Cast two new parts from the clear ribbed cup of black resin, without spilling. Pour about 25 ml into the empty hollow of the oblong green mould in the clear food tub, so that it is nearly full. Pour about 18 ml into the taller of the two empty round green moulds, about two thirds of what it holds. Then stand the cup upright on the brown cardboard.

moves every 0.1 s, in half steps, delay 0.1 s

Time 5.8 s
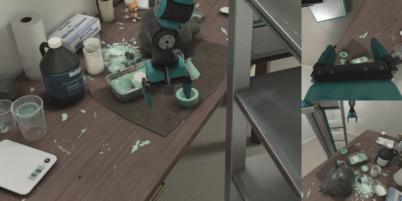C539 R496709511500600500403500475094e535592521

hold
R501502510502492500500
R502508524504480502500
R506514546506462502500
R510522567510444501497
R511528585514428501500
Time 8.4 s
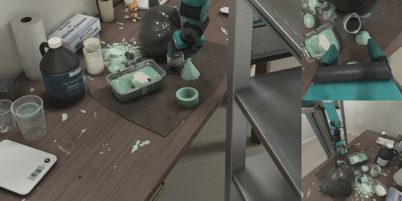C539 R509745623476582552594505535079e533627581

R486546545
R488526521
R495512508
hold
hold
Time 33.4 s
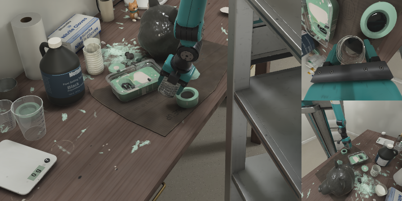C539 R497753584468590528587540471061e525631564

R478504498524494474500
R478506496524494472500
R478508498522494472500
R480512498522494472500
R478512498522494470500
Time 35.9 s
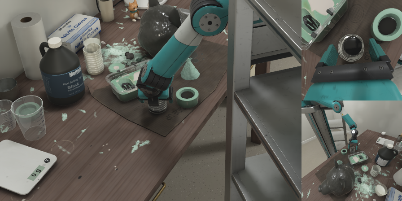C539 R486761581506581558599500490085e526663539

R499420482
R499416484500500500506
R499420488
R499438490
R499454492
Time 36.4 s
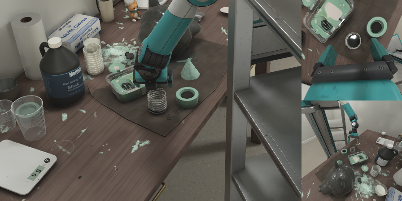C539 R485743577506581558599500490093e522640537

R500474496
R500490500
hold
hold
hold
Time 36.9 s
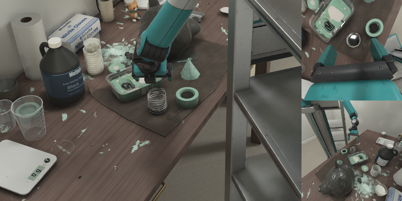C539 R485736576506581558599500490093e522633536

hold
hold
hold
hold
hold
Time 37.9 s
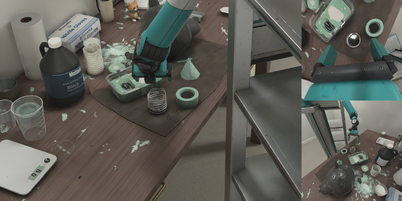C539 R485736576506581558599500490093e522633536

hold
hold
hold
hold
hold
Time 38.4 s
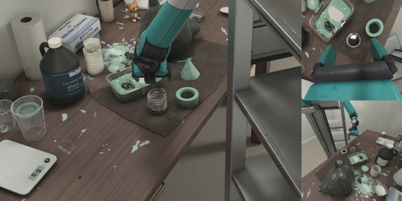C539 R485736576506581558599500490093e522633536

done
